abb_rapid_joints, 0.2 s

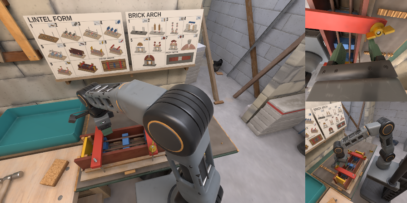R joints -42 15 100 0 65 114, 387 289 204, 0 0 -100, 95 30 0, 61. Torso joints 525. Base. Head -12 44. Camera 21 149 677, 70 -15 -69, -21 -98 0
MoveAbsJ [-41.6,14.9,100.3,0.0,64.5,114.3], vmax, fine, tool0;
g_MoveTo 61.3;
Set_torso [525.0];
Set_base [0.0,0.0,0.0];
Set_head [-12.0,43.9];

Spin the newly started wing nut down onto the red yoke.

MoveAbsJ [-46.8,17.9,96.3,0.0,65.7,119.4], vmax, fine, tool0;
g_MoveTo 61.1;
Set_base [-0.1,0.0,0.0];
